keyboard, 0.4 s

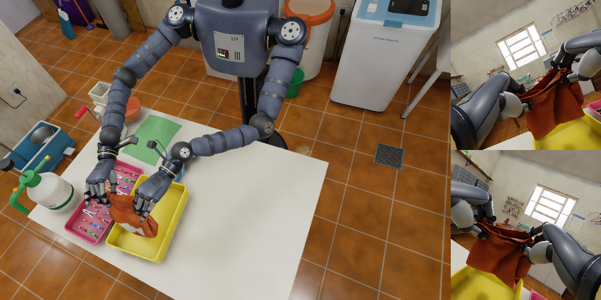R -464 762 314, 14 69 -71, -15 -69 -71, 0, tips 23 55 116, 20 72 125, 4 44 124, -12 53 122, -28 103 103. L -367 761 282, -51 70 -50, 28 69 67, 3, tips 15 -33 125, 22 -51 126, 3 -51 126, -13 -48 122, -28 -88 110. Base. Camera 1879, -10 84 53, 99 12 0

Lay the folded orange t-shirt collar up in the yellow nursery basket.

R> a14 f33 s44 k5 j2 L> a13 f32 s45 k5 j2 x3
